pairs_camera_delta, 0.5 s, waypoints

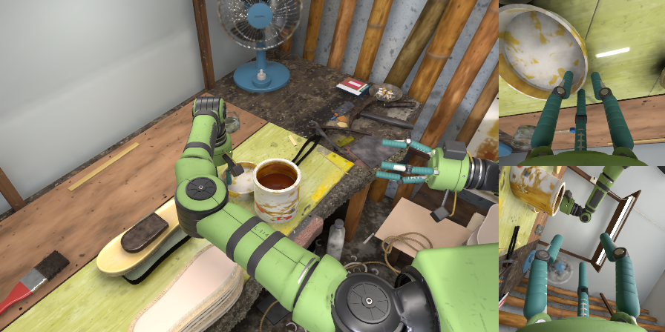R 276 -10 781, -96 -15 22, -25 23 -94, 65. L -78 40 1020, 5 72 69, -43 64 -63, 33. Camera 754, -5 -72 -70

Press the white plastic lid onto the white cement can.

R: position x=+0 y=+0 z=+0 | L: position x=+0 y=+0 z=+0 grip=-33
